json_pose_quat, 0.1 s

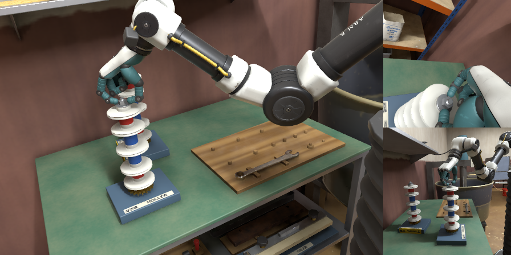R 581 -349 270, -1 -1 -100, 98 -20 -1, 12, tips 18 28 106, 18 65 108, 7 45 63, -10 43 56, -22 42 51. Base. Camera 394 327 544, 5 -89 -46, -99 -1 -10
{"arm": {"position": [0.581, -0.349, 0.270], "rotation": [0.002, -0.774, -0.633, 0.007], "gripper": 0.012, "thumb": [0.018, 0.028, 0.106], "index": [0.018, 0.065, 0.108], "middle": [0.007, 0.045, 0.063], "ring": [-0.010, 0.043, 0.056], "little": [-0.022, 0.042, 0.051]}, "base": [0.000, 0.000, 0.000]}

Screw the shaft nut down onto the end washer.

{"arm": {"position": [0.582, -0.347, 0.271], "rotation": [0.002, -0.572, -0.820, 0.002], "thumb": [0.017, 0.028, 0.106], "index": [0.018, 0.066, 0.108], "middle": [0.007, 0.044, 0.069], "ring": [-0.010, 0.041, 0.062], "little": [-0.021, 0.039, 0.055]}}
